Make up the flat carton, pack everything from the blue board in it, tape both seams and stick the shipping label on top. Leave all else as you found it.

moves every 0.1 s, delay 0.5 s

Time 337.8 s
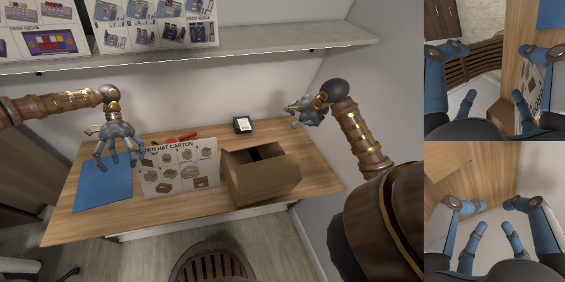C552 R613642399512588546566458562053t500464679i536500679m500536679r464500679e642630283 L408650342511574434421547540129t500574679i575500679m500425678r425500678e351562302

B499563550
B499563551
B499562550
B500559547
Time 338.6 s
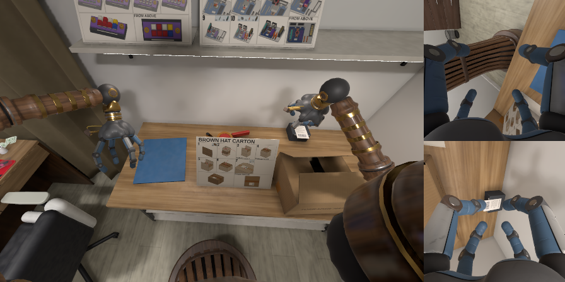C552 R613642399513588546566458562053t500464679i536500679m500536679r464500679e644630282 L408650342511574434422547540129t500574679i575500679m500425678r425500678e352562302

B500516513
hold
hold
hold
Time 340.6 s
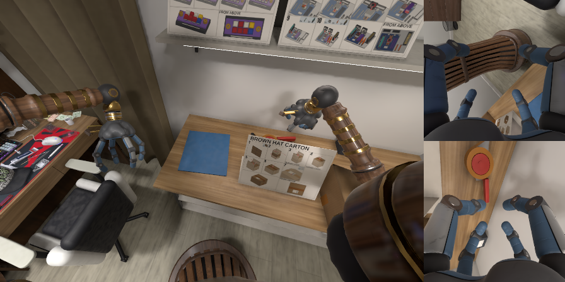C552 R614655406512589544566460563053t500464679i536500679m500536679r464500679e641632284 L408650342511574434422547540129t500574679i575500679m500425678r425500678e353562302

R504532516487500503500
R503525512490500503500
R502515508494500502500
R500506502497500500500
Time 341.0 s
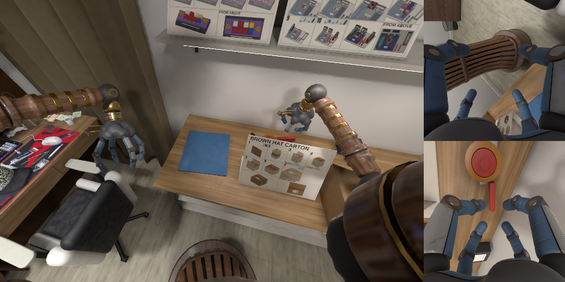C552 R620675417507597523568478570053t500464679i536500679m500536679r464500679e637627300 L408650342511574434422547540129t500574679i575500679m500425678r425500678e352562303

hold
hold
R500499499501500500500
R499503499
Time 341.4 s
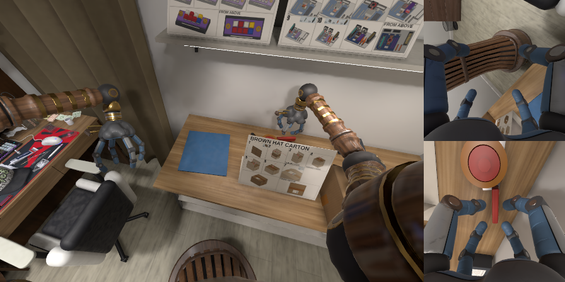C552 R622691424500600503569498573053t500464679i536500679m500536679r464500679e629621317 L408650342511574434422547540129t500574679i575500679m500425678r425500678e352562302

R499512499
R500521499
R500526499e491504505
R499525499
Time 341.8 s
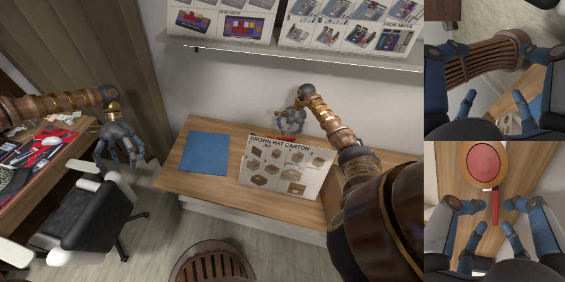C552 R622693425500600500569500573053t500464679i536500679m500536679r464500679e627620320 L408650342511574434422547540129t500574679i575500679m500425678r425500678e352562302

R499521498
R499517498
R499515499
R500515499
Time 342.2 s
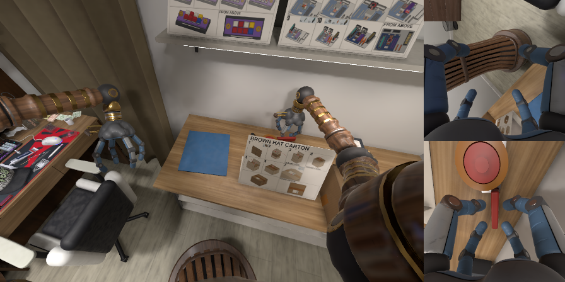C552 R623698425500600500569500573053t500464679i536500679m500536679r464500679e626621320 L408650342511574434422547540129t500574679i575500679m500425678r425500678e352562302

R500514498
R499510499
hold
hold
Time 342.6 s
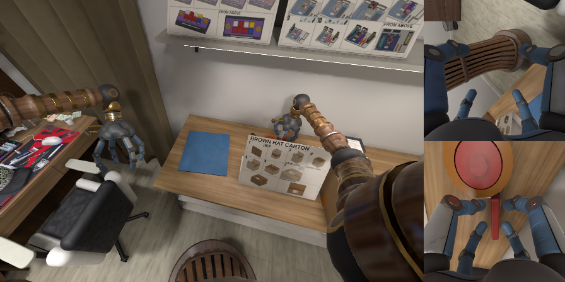C552 R622709425500600500569500573053t500464679i536500679m500536679r464500679e623624321 L408650342511574434422547540129t500574679i575500679m500425678r425500678e352562302

hold
R499499498t500499500
hold
Rt500504500i495500500m500495500r506500500
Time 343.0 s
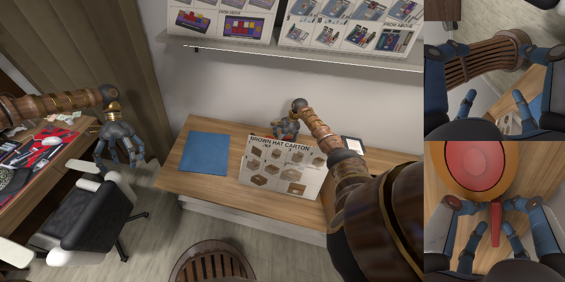C552 R622715425500600500569500573053t500464679i536500679m500536679r464500679e620625322 L408650342511574434422547540129t500574679i575500679m500425678r425500678e352562302

hold
R499498499t500505500i495500500m500495500r506500500
Rt500505500i495500500m500495500r506500500
R500498499t500505500i494500500m500494500r506500500
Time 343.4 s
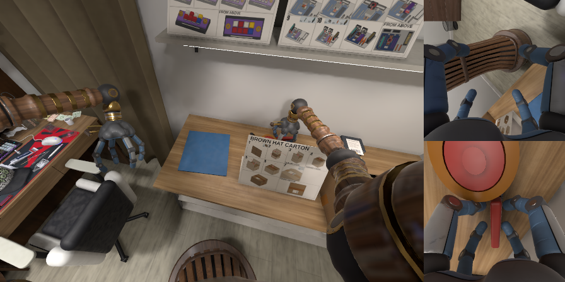C552 R622715425500600500569500573053t500464679i536500679m500536679r464500679e620626321 L408650342511574434422547540129t500574679i575500679m500425678r425500678e352562302

Rt500505500i499500499m500494499r506500499
Rt500505500m500494499r503500499
Rt500500499i498500499m500498499
Rt500508496i484500494m500486493r514500493
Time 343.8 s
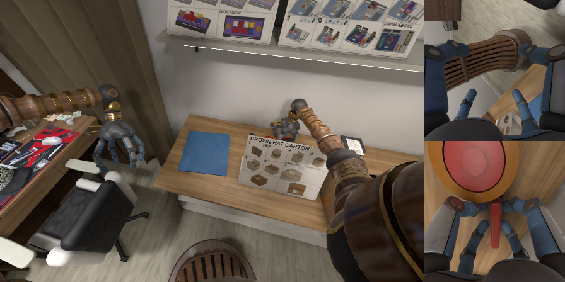C552 R622715425500600500569500573043t500469679i532500679m500532679r470500679e620626321 L408650342511574434422547540129t500574679i575500679m500425678r425500678e352562302

Rt500517490i471500485m499473484r527501484
Rt500524486i464499478m499464477r537501476
Rt500523486i468496480m497467479r533503478
Ri473492482m493471481r529507481
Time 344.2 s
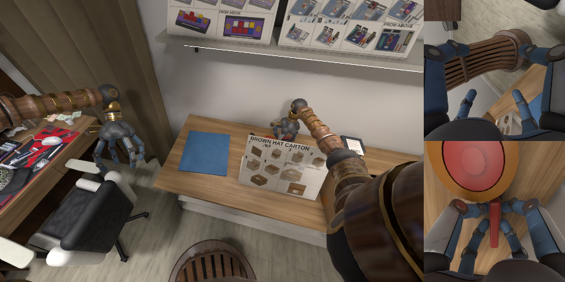C552 R622715425500600500569500573034t500474679i530500679m500528680r474500679e620626321 L408650342511574434422547540129t500574679i575500679m500425678r425500678e352562302

Ri474489484m491473483r526510483
Ri474488484r526511483
Ri474487483m490473482
Rt500522486i474486483r527512482
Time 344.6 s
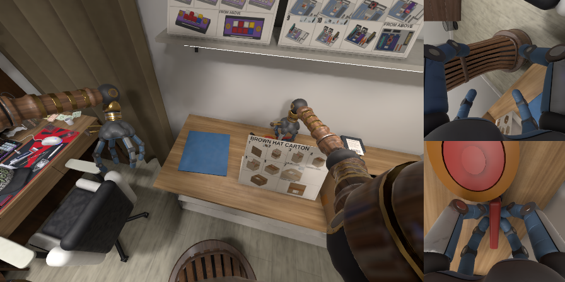C552 R622715425500600500569500573023t500477677i520506675m506520675r482494675e620626321 L408650342511574434422547540129t500574679i575500679m500425678r425500678e352562302

Ri474485483m489472482r527513482
Ri474484483r527514482
hold
Ri474482483m488473482r527515482
hold
R500493498i474480482m487473482r527517481
R500481498t501523485i474479482m486473482
R499466498501500500500t501523485i474478482r528518481e511490499
R498452496502500500500e517488494
R498445492505500499500t501524485i474477482m485473483r527520481e520493486
R497448489509500499500e520502476
R496453486512500498500t501524485m484474483r527521481e518507472
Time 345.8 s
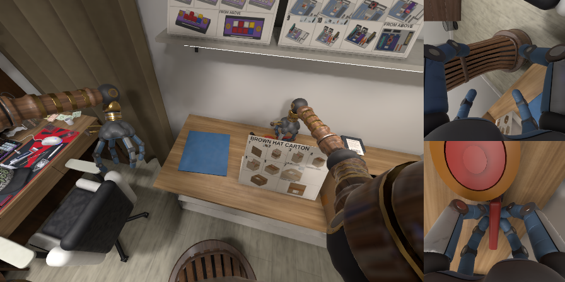C552 R623714425500600500569500573024t500477677i521506675m505520675r482494675e621626321 L408650342511574434422547540129t500574679i575500679m500425678r425500678e352562302

R495453484514499497500t501524485m483473483e517509468
R494449482516499497500t501524484r527522481e516510465
R494446479516500498500t501524485m482473483e514509466
R493446476515500498500t501524485m481473482e511508469
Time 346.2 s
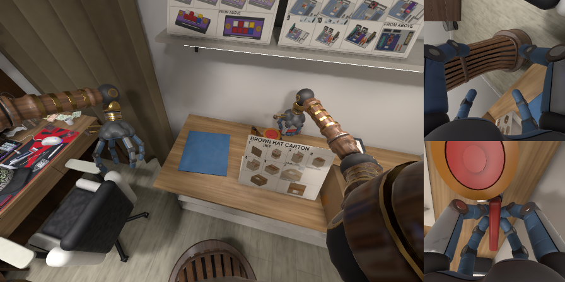C552 R622694423503600507569492572024t500477677i521505676m505520675r482494675e629623315 L408650342511574434422547540129t500574679i575500679m500425678r425500678e352562302

R491447474513500498500t502524485r527522481e509506473
R489449471511500498500t502524485m480473482e508503478
R488451469508500499500t502524484e507500483
R488452467507500500500t502524484e507497487
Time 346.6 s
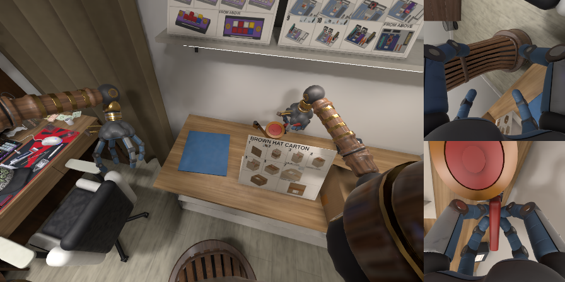C552 R620672417510595531567471568024t500477677i521505676m505520676r482495675e637628298 L408650342511574434422547540129t500574679i575500679m500425678r425500678e352562302

R487452467507499500500t502524484m479473481e507495489
R486452468507497500500t502524484m478473481e507494491
R481454473507491503500t502524484e506496491
R474459479507483507500t502524484e505499488
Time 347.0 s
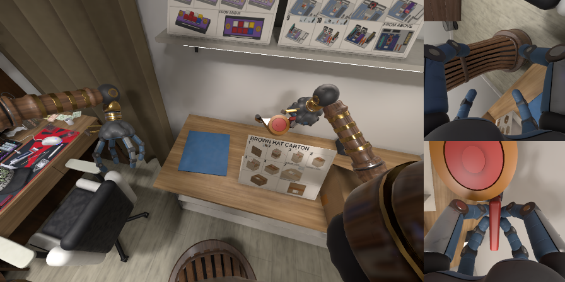C552 R616649406515586549565454561024t500477677i521505676m505520676r482495675e642631285 L408650342511574434422547540129t500574679i575500679m500425678r425500678e352562302

R469465487508476509500t502524484e501504486
R469472494510472510500t502524484e496509486
R469476498511471510500t502525484e492514488
R469477498512472510500t502525483e490516491
